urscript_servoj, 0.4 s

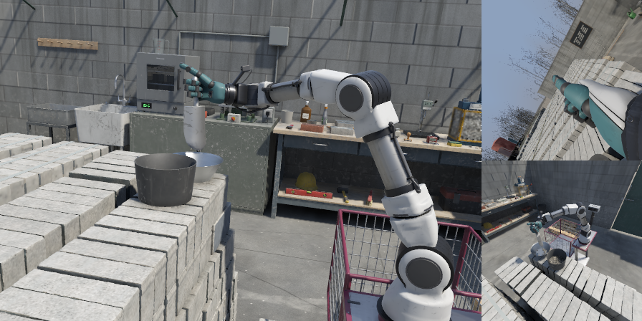R joints 105 23 -23 82 109 69 -10, 114 -777 1397, 91 -41 11, -41 -91 -5, 0, tips 70 93 80, 22 41 62, 6 39 53, -12 41 47. Camera 1179 -399 1481, -95 -17 -26, -20 98 7
servoj([1.8331, 0.4032, -0.4041, 1.4355, 1.8943, 1.2040, -0.1709])
rq_move(255)
set_thumb([0.070, 0.093, 0.080])
set_index([0.022, 0.041, 0.062])
set_middle([0.006, 0.039, 0.053])
set_ring([-0.012, 0.041, 0.047])

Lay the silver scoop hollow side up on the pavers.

servoj([1.7388, 0.2560, -0.3711, 1.6622, 2.0318, 1.2671, -0.7172])
set_thumb([0.064, 0.096, 0.079])
set_index([0.022, 0.043, 0.060])
set_middle([0.005, 0.043, 0.054])
set_ring([-0.012, 0.043, 0.047])
